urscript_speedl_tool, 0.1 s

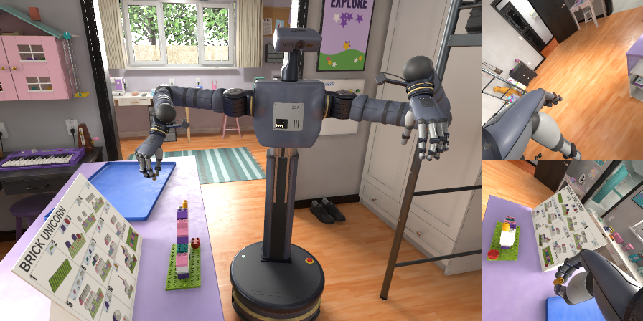R -304 405 901, 1 100 -1, -47 -1 -88, 7, tips 15 34 124, 24 57 125, 6 55 125, -10 43 56, -22 42 51. L 466 241 721, 0 100 0, 9 0 100, 96, tips 15 12 123, 21 -106 124, 4 -106 125, -13 -107 122, -28 -104 102. Base. Camera 614, 0 36 93, 100 0 0

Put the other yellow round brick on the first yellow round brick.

speedl(in_tool([0.219, 0.076, -0.059, 0.01, -0.02, -0.12]), a=5) # right
rq_move(255) # right
set_thumb([0.000, 0.000, 0.000]) # right
set_index([0.000, 0.000, 0.000]) # right
set_middle([0.000, 0.000, 0.000]) # right
set_ring([0.000, 0.000, 0.000]) # right
set_little([0.000, 0.000, 0.000]) # right
speedl(in_tool([0.000, 0.000, 0.000, 0.00, 0.00, 0.00]), a=5) # left
rq_move(0) # left
set_thumb([0.000, 0.000, 0.000]) # left
set_index([0.000, 0.000, 0.000]) # left
set_middle([0.000, 0.000, 0.000]) # left
set_ring([0.000, 0.000, 0.000]) # left
set_little([0.000, 0.000, 0.000]) # left
set_base([0.000, 0.000, 0.00])
